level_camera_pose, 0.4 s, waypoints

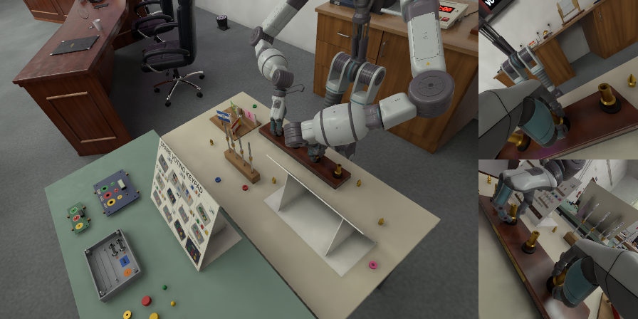R 66 960 1067, -3 100 -5, -44 -6 -90, 16, tips 18 38 152, 34 75 154, 9 75 153. L 216 958 864, 3 100 4, -72 5 -69, 16, tips 26 -39 152, 33 -76 154, 8 -76 152. Base. Camera 1017, -10 73 68, 99 14 0
R517740517497600495456494410016t500500500i500500500m500500500 L554739466503600504428505431016t500500500i500500500m500500500 B500500500

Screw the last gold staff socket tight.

R517740516496600496450494413002t512529490i497489496m499489495 L554740466504600504424505435001t493474490i498512496m500508496
